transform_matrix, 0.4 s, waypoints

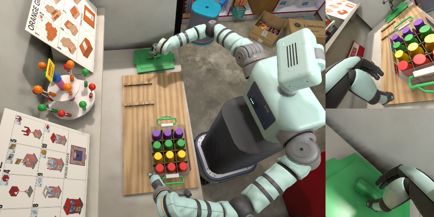R 435 -600 50, 20 -1 -98, -7 -100 0, 34, tips 13 16 105, 18 62 105, 3 63 105. L 608 183 210, 0 0 -100, -31 95 0, 40, tips 12 -13 105, 18 -65 106, 3 -66 105. Base. Camera 624 282 1109, -13 -42 -90, -97 26 1
right matrix: 0.978 -0.066 0.196 0.435 -0.066 -0.998 -0.009 -0.600 0.196 -0.004 -0.981 0.050; gripper: 0.034; thumb: 0.013 0.016 0.105; index: 0.018 0.062 0.105; middle: 0.003 0.063 0.105
left matrix: -0.949 -0.314 0.002 0.608 -0.314 0.949 0.001 0.183 -0.002 0.000 -1.000 0.210; gripper: 0.040; thumb: 0.012 -0.013 0.105; index: 0.018 -0.065 0.106; middle: 0.003 -0.066 0.105
base: 0.000 0.000 0.000

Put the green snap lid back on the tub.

right matrix: 0.978 -0.074 0.196 0.436 -0.074 -0.997 -0.009 -0.599 0.196 -0.006 -0.981 0.036; gripper: 0.029; thumb: 0.013 0.018 0.104; index: 0.018 0.060 0.106; middle: 0.003 0.062 0.105
left matrix: -0.949 -0.314 0.002 0.608 -0.314 0.949 0.000 0.183 -0.002 -0.001 -1.000 0.210; thumb: 0.013 -0.012 0.105; middle: 0.004 -0.066 0.105
